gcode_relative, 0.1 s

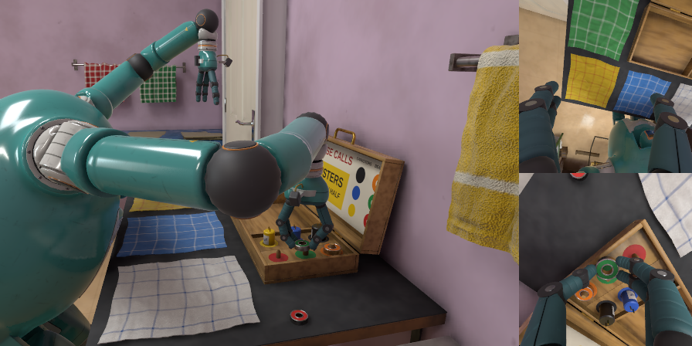R 482 -319 83, 0 1 -100, -66 75 1, 26, tips 0 -21 145, 12 22 146, -12 22 146. L 467 241 347, 0 0 -100, 0 -100 0, 126, tips 0 75 145, 12 -74 147, -12 -74 147. Base. Camera 80 -899 413, 44 86 -25, 89 -45 2

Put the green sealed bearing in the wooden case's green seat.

T1 G91 G1 X6.3 Y5.6 Z-0.6 A0.0 B0.2 C-2.4 S11.2
